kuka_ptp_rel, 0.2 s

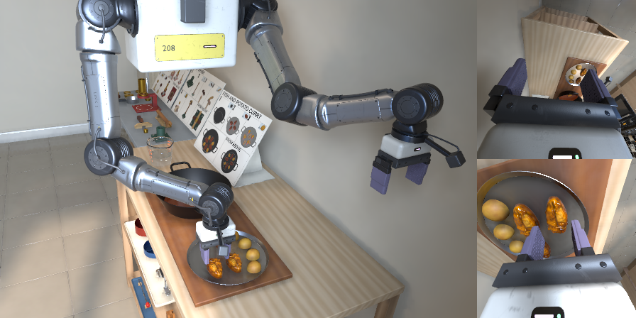R joints 15 8 -47 80 16 -85 46, 397 -45 74, 0 0 -100, -4 -100 0, 48. L joints 54 -8 20 62 -23 -112 -15, 665 258 387, 0 1 -100, 0 -100 -1, 94. Torso joints 760. Base. Camera 1157 -384 786, -79 41 -45, 44 90 5

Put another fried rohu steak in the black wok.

R: PTP_REL {A1 0.35, A2 -1.35, A3 -0.09, A4 -5.72, A5 -0.93, A6 4.10, A7 -0.13}
R: GRIP(44.1)
